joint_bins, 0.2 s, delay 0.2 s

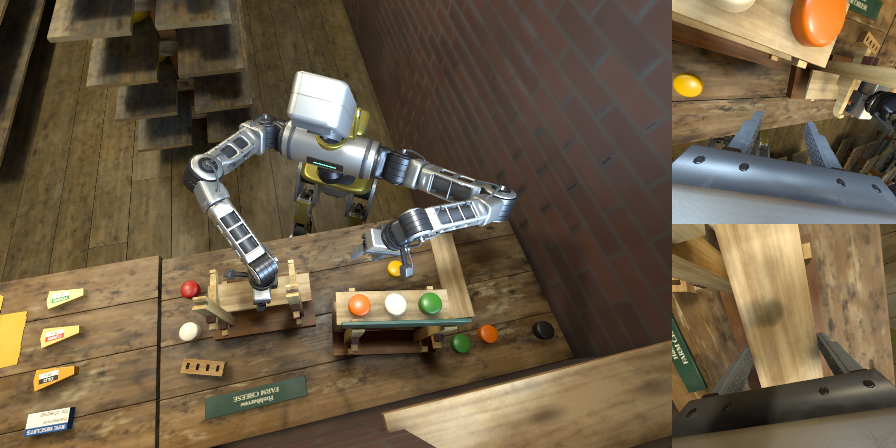R joints 115 11 -120 79 -71 78 123, 513 -78 123, 11 -17 -98, -90 -43 -2, 87. L joints 135 66 -103 117 126 -82 75, 362 195 281, 16 -41 -90, 34 -84 44, 58. Torso joints 352. Base. Camera 691 178 1119, -43 -9 -90, -29 96 4

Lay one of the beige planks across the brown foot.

127 128 127 129 127 127 129 180 128 128 128 128 128 128 128 135 128 128 128 128
